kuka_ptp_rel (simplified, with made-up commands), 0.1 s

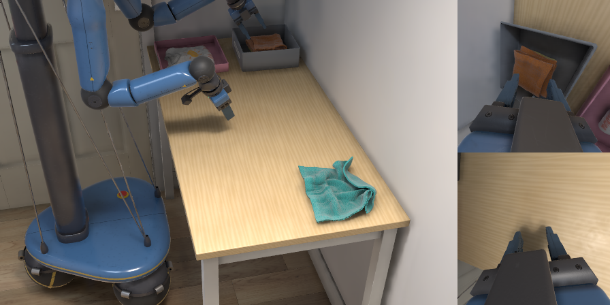R joints 13 -10 120 24 -92 -23, 441 -203 71, 37 33 -87, 31 -92 -23, 50. L joints 2 19 94 1 -83 -93, 654 232 124, 51 0 -86, -86 1 -51, 60. Torso joints 667. Base. Camera 103 -1772 1093, 17 78 -60, 98 -22 0

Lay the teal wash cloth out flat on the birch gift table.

L: PTP_REL {A1 -0.51, A2 1.85, A3 -0.58, A4 -0.43, A5 -3.82, A6 0.40}
